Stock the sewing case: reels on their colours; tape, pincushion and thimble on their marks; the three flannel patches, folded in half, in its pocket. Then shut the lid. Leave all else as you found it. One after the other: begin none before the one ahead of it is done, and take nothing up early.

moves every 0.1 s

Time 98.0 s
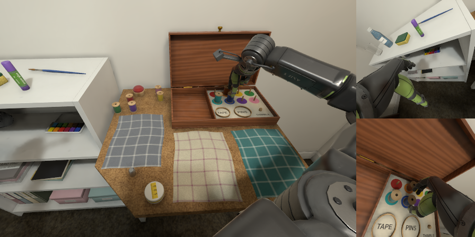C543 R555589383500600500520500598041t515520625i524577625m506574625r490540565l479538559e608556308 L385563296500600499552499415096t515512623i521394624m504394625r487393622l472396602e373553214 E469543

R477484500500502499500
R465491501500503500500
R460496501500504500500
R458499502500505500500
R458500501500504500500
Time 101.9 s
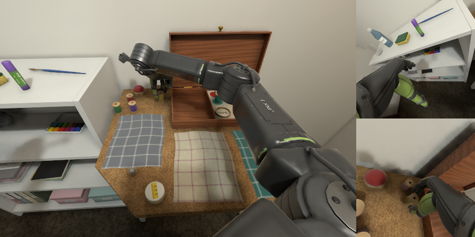C543 R481600392500600499545501589040t515520625i524574626m506574625r490540566l479538559e541557339 L386563296500600499552499415096t515512623i521394624m504394625r487393622l472396602e374553213 E469543

R501503500
hold
hold
hold
Rt500506500i500494500m500495500
hold
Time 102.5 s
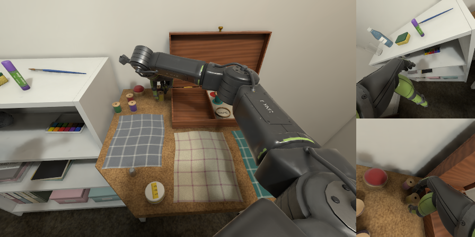C543 R481602392500600500545500589034t515522625i524571626m506572625r490540566l479538559e541558339 L386563296500600499552499415096t515512623i521394624m504394625r487393622l472396602e374553213 E469543

Rt500506500i500494500m500495500
Rt500505500i500494500m500495500
Rt500505500i500494500m500495500
Rt500500499i500499500m500495500
Rt501505499i499497499m500499499
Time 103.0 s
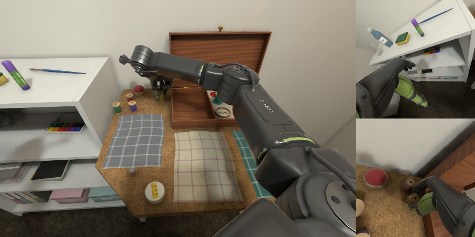C543 R481601392500600500545500589026t515525625i524566626m506566626r490540566l479538559e541558339 L386563296500600499552499415096t515512623i521394624m504394625r487393622l472396602e374553213 E469543

Rt501512497i499494498m500497498r500501498l500501499
Rt502519495i499491497m500495497r500500497l501500497
Rt501517496m500494498r500500497l501500497
Rr500500497l501501497
Rr500500497l501500497
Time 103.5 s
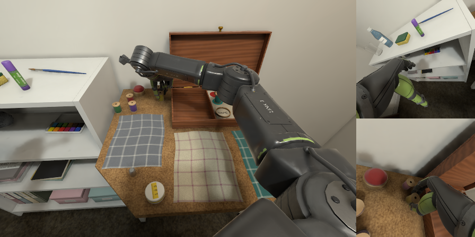C543 R481602392500600500545500589024t514527625i524566625m507566625r490540562l479539555e541558339 L386563296500600499552499415096t515512623i521394624m504394625r487393622l472396602e374553213 E469543

Rt502513496i499492498m500495498r500500497l500500498
Rr500500497l500500498
Rr500501497l500501498
R501495499t502513497
R501489499
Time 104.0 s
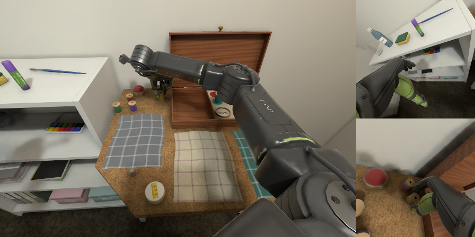C543 R481600392500600500545500589024t515527624i525566625m507566625r491541558l479540552e541558339 L386563296500600499552499415096t515512623i521394624m504394625r487393622l472396602e374553213 E469543

R501481499r499501498l500501499
R500473499
R502467498
R505463497r500501499l500501499
R514469494500499500500
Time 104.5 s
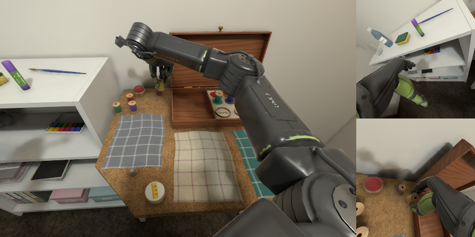C543 R482586391500600500545500589024t515527624i525566625m507566625r490542556l479541551e541550339 L386564296500600499552499415096t515512623i521394624m504394625r487393622l472396602e374553213 E469543

R527482488500498500500
R537493486500498500500
R540497488500498501500t502514496i498492498r500501500
R541498493500497500500t502516496i498491498m499494498
R542498499500497500500t502514497i498492498m499495499
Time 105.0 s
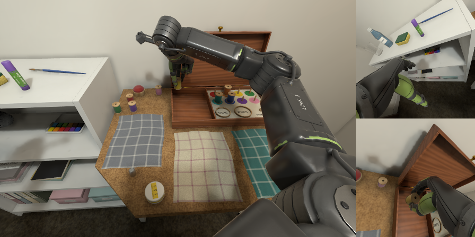C543 R502582386500600500540500592024t515527624i524566626m506566625r490543556l478542551e561550337 L386563296500600499552499415096t515512623i521394624m504394625r487393622l472396602e374553213 E469543

R542499504500498500500t501513497i499492498
R543499506500498500500
R543499506500498500500
R543499505500498500500
R543499505500498499500
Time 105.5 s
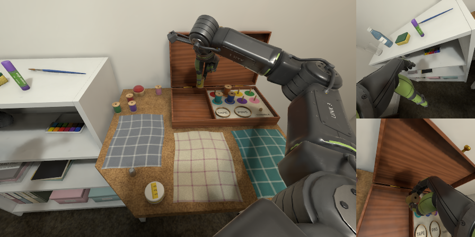C543 R526582390500600500537500593024t515527624i524566626m506566625r490543556l478542551e581552331 L386563296500600499552499415096t515512623i521394624m504394625r487393622l472396602e373553213 E469543

R542498505500497499500
R542498506500497500500
R543498506500498500500
R543499505500498500500
R542499505500498500500t501514497i499491498m500495498
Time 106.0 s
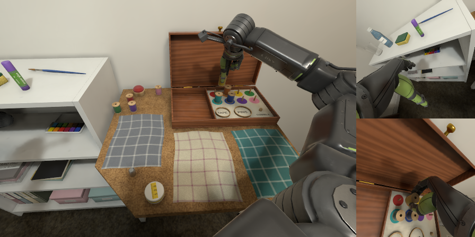C543 R549582393500600499532501595024t515527624i524566626m506566625r490543556l478542551e595553321 L386563296500600499552499415096t515512623i521394624m504394625r487393622l472396602e373553214 E469543

R542498505501498500500
R542498505501498500500
R537501504500498500500
R527506503
R517510502501499500500t502516495i498491497m500494498
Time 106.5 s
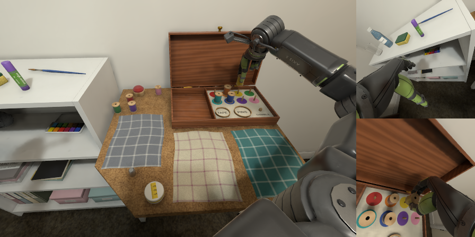C543 R568584397499600500529500596024t515527625i524566626m506566625r490543556l478542551e604555313 L385563296500600499552499415096t515512623i521394624m504394625r487393622l472396602e373553214 E469543

R507512500
R502509499
R499503499
hold
hold
hold
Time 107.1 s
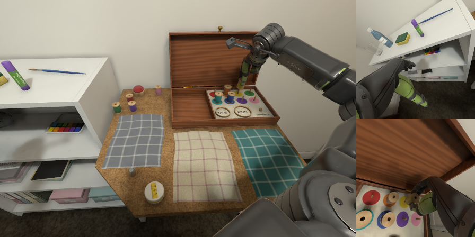C543 R569587397499600500529500596024t515527624i524566625m506566625r490543556l478542551e606555311 L385563296500600499552499415096t515512623i521394624m504394625r487393622l472396602e373553214 E469543

hold
hold
R498498499
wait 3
R500499499
R500501499499500499500
R500504499
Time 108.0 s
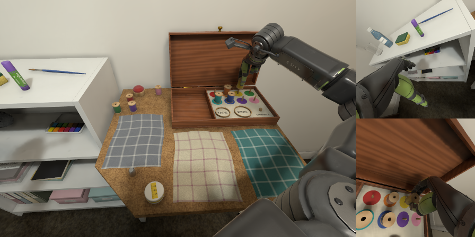C543 R569587397500600500529500596024t515527624i524566625m506566625r490543556l478542551e606555311 L385563296500600499552499415096t515512623i521394624m504394625r487393622l472396602e373553214 E469543

R499505499
R500504499
R500504499
R500505499
R500505499
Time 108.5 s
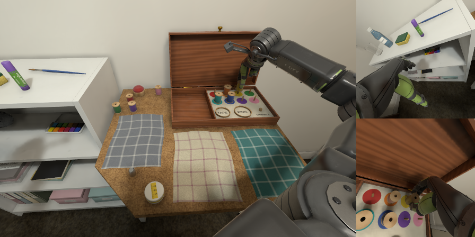C543 R569591397500600499529501596024t515527624i524566625m506566625r490543556l478542551e606556311 L385563296500600499552499415096t515512623i521394624m504394625r487393622l472396602e373553214 E469543

R500504499
R499504499
R499504499
R500504499
R500504499
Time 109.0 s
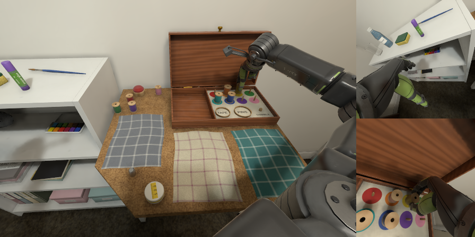C543 R569594397500600499529501596024t515527624i524566625m506566625r490543556l478542551e606556311 L385563296500600499552499415096t515512623i521394624m504394625r487393622l472396602e373553214 E469543

R500504499
R500504499
hold
hold
Rt501514497i499492498
Rt500506499i500497499m500498499
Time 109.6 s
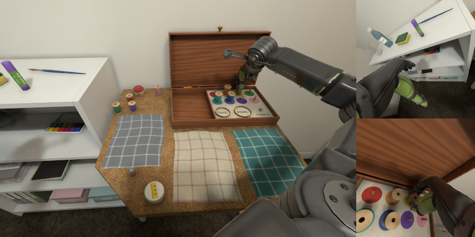C543 R569596397500600500529500596024t515527624i524566625m506566625r490543556l478542551e606556310 L385563296500600499552499415096t515512623i521394624m504394625r487393622l472396602e373553214 E469543

Rt500499500i500501500m500501500
Rt500497500i500503500m500503500
Rt500497500i500504500m500504500
Rm500503500
R499499499r500499502l500499502
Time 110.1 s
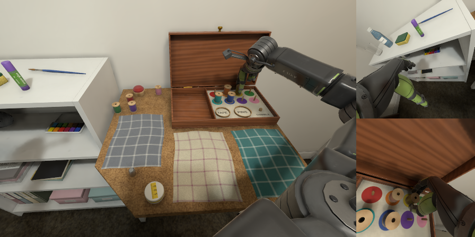C543 R569596397500600499529501596032t514524625i524570625m506570625r490543556l478542551e606556310 L385563296500600499552499415096t515512623i521394624m504394625r487393622l472396602e373553214 E469543

Rr500497504l500499503
Rr500498506l501498506
Rr500499504l500499504
Rl500500502
Rr500500502l500500502
hold
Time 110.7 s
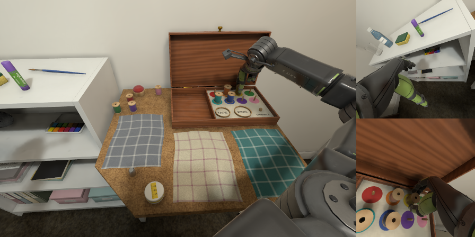C543 R569596397500600499529501596032t514523625i524571625m506570625r490540562l478540556e606556310 L385563296500600499552499415096t515512623i521394624m504394625r487393622l472396602e373553214 E469543

R500498499t501497500i499503500m500503500r500500502
R500493499t501496500r500500502l500500502
R500486499m500503500r500500502
R498478498i500501500
R495473498500498500500l501499501
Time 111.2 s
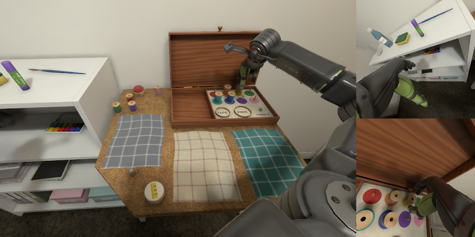C543 R568591397500600499529500596039t515520625i523574625m506574625r490540566l478540559e606556311 L385563296500600499552499415096t515512623i521394624m504394625r487393622l472396602e373553214 E469543

R483478495500495500500
R468487493501491500500
R459494491500488499500
R456497491500487500500
R455498491500487500500
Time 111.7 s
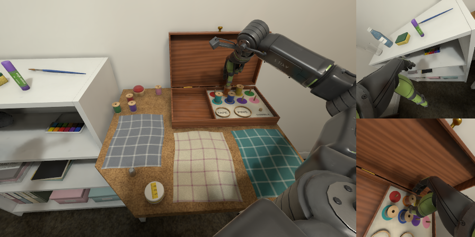C543 R552585393500600500511500599039t515520625i523574625m506574625r490540566l479539560e602555315 L385563296500600499552499415096t515512623i521394624m504394625r487393622l472396602e373553214 E469543

R456498490500487500500
R455498490500487500500e486497512
R456498491500487500500e484495513
R456498490500487500500
R456498490500487500500
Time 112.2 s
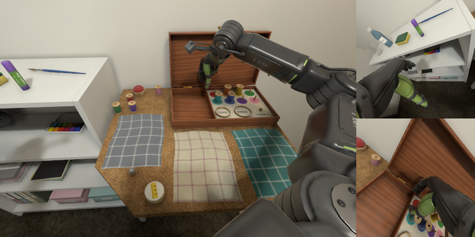C543 R527584388501600500487500599039t515520625i523574625m506574625r490540566l479539560e593554323 L385563296500600499552499415096t515512623i521394624m504394625r487393622l472396602e373553214 E469543

R455497491500487501500
R456497491500487501500
R456497490501487500500
R456498490501487500500
R456498491500487501500
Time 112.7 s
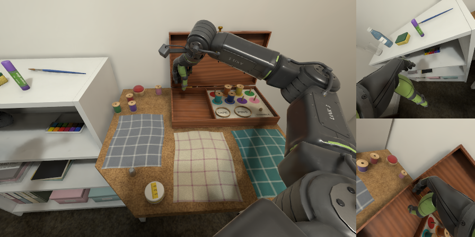C543 R503584383501600500462500593039t515520625i523574625m506574625r490540566l479539560e581554331 L386563296500600499552499415096t515512623i521394624m504394625r487393622l472396602e373553214 E469543

R456498493500487501500
R456500497500487500500
R455501502500486500500
R455501504500486500500
R456501504501486500500
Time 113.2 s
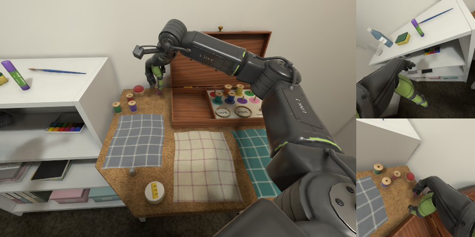C543 R476584383501600500438501578039t515520625i523574625m506574625r490540566l479539560e563554337 L386563296500600499552499415096t515512623i521394624m504394625r487393622l472396602e374553214 E469543

R456501505501486501500
R456501505500487501500
R456501505500487500500
R458502504501487500500
R467508503501489501500
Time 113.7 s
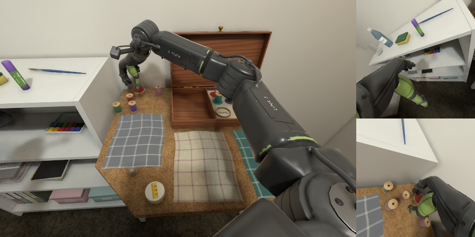C543 R452586386501600500420501560039t515520625i523574625m506574625r490540566l479539560e540553339 L386563296500600499552499415096t515512623i521394624m504394625r487393622l472396602e374553213 E469543

R480515502501494501500
R492517501500497501500
R499515500
R501509500
hold
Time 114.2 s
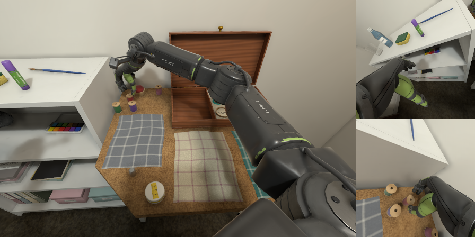C543 R448594386500600500418500557039t515520625i523574625m506574625r490540566l479539560e535557338 L386563296500600499552499415096t515512623i521394624m504394625r487393622l472396602e374553213 E469543

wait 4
R502500500
R503500500
hold
hold
hold
R500500499
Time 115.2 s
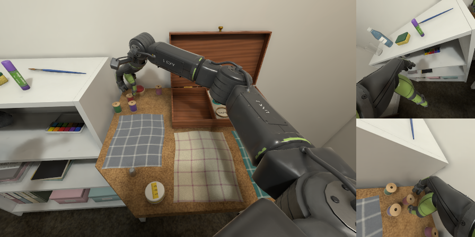C543 R449594386500600500418500557039t515520625i523574625m506574625r490540566l479539560e536558338 L386563296500600499552499415096t515512623i521394624m504394625r487393622l472396602e374553213 E469543

R500502499
R500505499
R500506500501500500500
R500507500
R500508499
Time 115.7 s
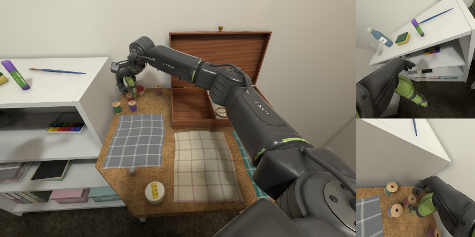C543 R448597386500600501418500557039t515520625i523574625m506574625r490540566l479539560e536559338 L386563296500600499552499415096t515512623i521394624m504394625r487393622l472396602e374553213 E469543

R500509499
R501507500
R501505500
R501503500
hold
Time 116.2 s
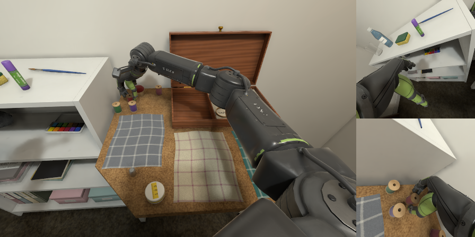C543 R448601386500600501418500557039t515520625i523574625m506574625r490540566l479539560e536561338 L386563296500600499552499415096t515512623i521394624m504394625r487393622l472396602e374553213 E469543

R501499499
hold
hold
Rt500506500i500495500m500495500
hold
Ri500495500m500495500
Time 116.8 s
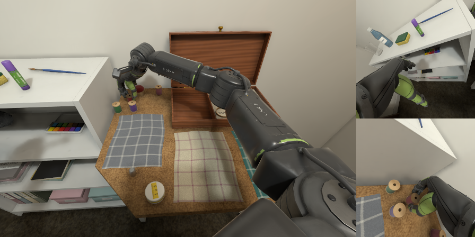C543 R448601386500600501418500557030t515525625i523570626m506570625r490540566l479539560e536561338 L386563296500600499552499415096t515512623i521394624m504394625r487393622l472396602e374553213 E469543

Rt500505500i500495500m500495500
Ri500495500m500495500
Rt499500500i500494500m500499500
Rt500504499i500498499m500498499
Rt501511497i499497498m500496498r500500498l500501498
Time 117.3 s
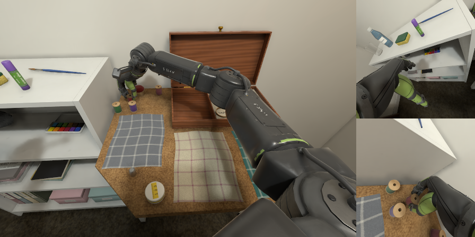C543 R448601386500600501418500557026t515525625i524565625m506567625r490540566l479539560e536561338 L386563296500600499552499415096t515512623i521394624m504394625r487393622l472396602e374553213 E469543

Rt502518495i499495498m500493497r500500497l501500497
Rt501514497i499495499m500495498l501500497
Rt501512497m500494498r500500497l501500497
Rt501512497i499493498r500500497
Rl500500498
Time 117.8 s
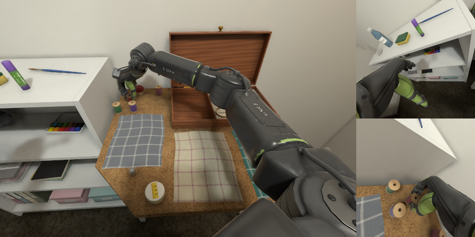C543 R448601386500600501418500557024t515528624i524566625m507567625r490540561l479539555e536561338 L386563296500600499552499415096t515512623i521394624m504394625r487393622l472396602e374553213 E469543

Rt501513497m499493498r500500497l500500498
Rl500500498
R501498500t501514496r500501497l500501498
R501492499l500501498
R501484499t501515496
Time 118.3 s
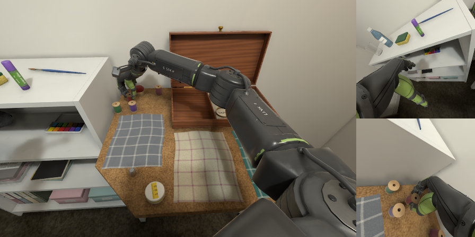C543 R448599386500600501418500557024t515528624i524566625m506567625r491541557l479540552e536561338 L386563296500600499552499415096t515512623i521394624m504394625r487393622l472396602e374553213 E469543

R501475499i499493498m500493497r499501499l500501499
R501469499i499492498l500501499
R503464499500501500500
R509466498500503500500t502516495r500501499l500501499
R520477497500508500500
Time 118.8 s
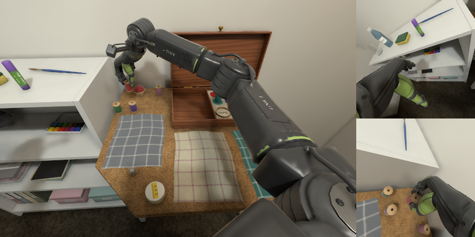C543 R450584386500600501419500558023t515528624i524566625m506566625r490542557l478542551e536553338 L386563296500600499552499415096t515512623i521394624m504394625r487393622l472396602e374553213 E469543

R531490496500513500500m500492497r500501499
R537497495499515500500i499491498
R538498495499515500500
R537498495500515500500
R537498495500515500500
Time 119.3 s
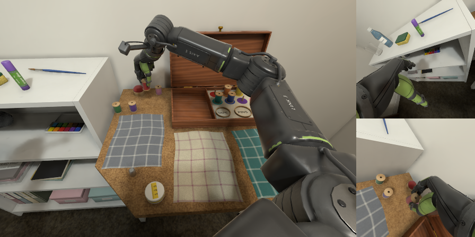C543 R470582384500600501440499580023t516528624i524566625m506566625r490543556l478542551e554552338 L386563296500600499552499415096t515512623i521394624m504394625r487393622l472396602e374553213 E469543

R537498495499515500500
R537498495499515500500
R537498495500515499500
R536498495500515499500
R535498498499515500500
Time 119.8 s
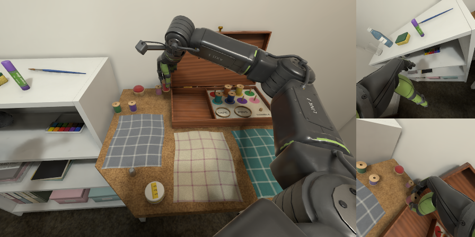C543 R490581382500600500465500594023t516528624i524566625m506566625r490543556l478542551e569551335 L386563296500600499552499415096t515512623i521394624m504394625r487393622l472396602e374553214 E469543

R534498502499515500500
R533498505500515500500
R532499507500515499500
R532499508500515499500
R532498508500516500500
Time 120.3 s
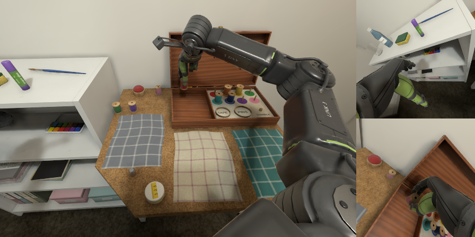C543 R508581386500600500494500600023t516528624i524566625m506566625r490543556l478542551e578552332 L386563296500600499552499415096t515512623i521394624m504394625r487393622l472396602e374553214 E469543

R532499508500516500500
R531499508500515500500
R531499508500515500500
R532498507500515500500e509497495
R532498507500515500500e510496494
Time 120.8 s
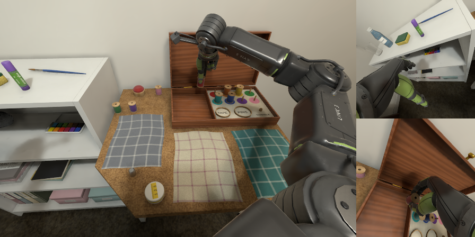C543 R525581390500600500523500597023t516528624i524566625m506566625r490543556l478542551e584552329 L386564296500600499552499415096t515512623i521394624m504394625r487393622l472396602e373553214 E469543

R532498508500515500500
R532499508500515499500
R530500507500515499500
R524504506500512500500
R517508504500508500500
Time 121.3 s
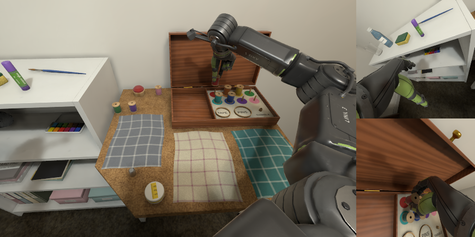C543 R540582395500600500546500589023t516528624i524566625m506566625r490543556l478542551e588552326 L386564296500600499552499415096t515512623i521394624m504394625r487393622l472396602e373553214 E469543

R510511501500504500500
R503511500500502500500i498490497m501493498r500501500
R500507499
hold
hold
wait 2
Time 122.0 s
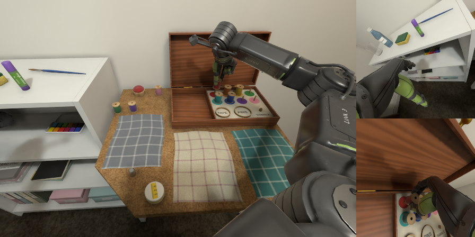C543 R542587395500600499549500587023t515528624i524565625m507567625r490543556l478542551e589553326 L386564296500600499552499415096t515512623i521394624m504394625r487393622l472396602e373553214 E469543

hold
R499498499
hold
R499498499
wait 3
R499501498
R499503498501500500500
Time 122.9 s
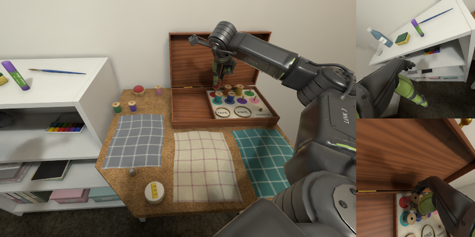C543 R542586395500600500549500587023t515528624i524565625m507567625r490543556l478542551e589553326 L386564296500600499552499415096t515512623i521394624m504394625r487393622l472396602e373553214 E469543

R499504499
R500505499
R500505499
R500504499
R500504499
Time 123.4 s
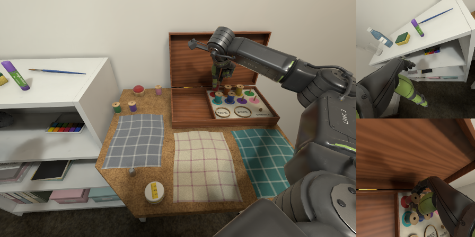C543 R541590395500600500549500587023t515528624i524565625m507567625r490543556l478542551e589554326 L386564296500600499552499415096t515512623i521394624m504394625r487393622l472396602e373553214 E469543

R500504499
R500504499
R500504499
R500504499
R500504499
